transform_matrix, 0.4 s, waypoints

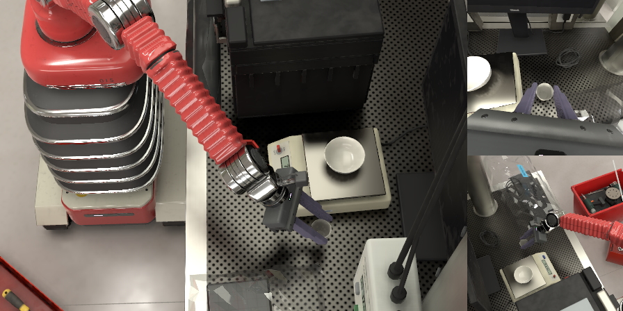R 654 620 99, 17 61 -78, 96 -27 0, 43. Camera 1271 473 1696, -45 -2 -89, 2 100 -4
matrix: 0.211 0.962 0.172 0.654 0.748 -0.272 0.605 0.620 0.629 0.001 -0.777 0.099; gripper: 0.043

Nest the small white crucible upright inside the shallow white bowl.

matrix: 0.211 0.962 0.171 0.653 0.748 -0.272 0.606 0.621 0.630 0.000 -0.777 0.117; gripper: 0.030
